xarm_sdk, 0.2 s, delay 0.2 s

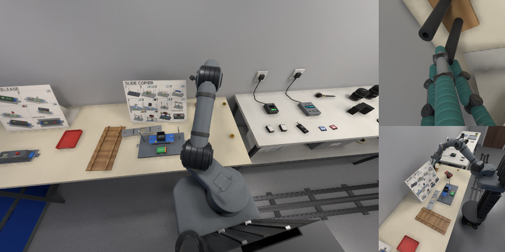R 746 -94 125, 47 5 -88, -88 -9 -47, 23. Base. Head -13 54. Camera 12 152 760, 58 -14 -80, -23 -97 0
arm.set_servo_cartesian([745.9, -93.8, 125.4, -152.0, 0.1, -84.0])
arm.set_gripper_position(153)
base.move(0.0, 0.0, 0.0)
head.move(-13.3, 53.6)

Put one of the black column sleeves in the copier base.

arm.set_servo_cartesian([745.9, -94.0, 147.3, -152.1, 0.0, -84.0])
arm.set_gripper_position(100)
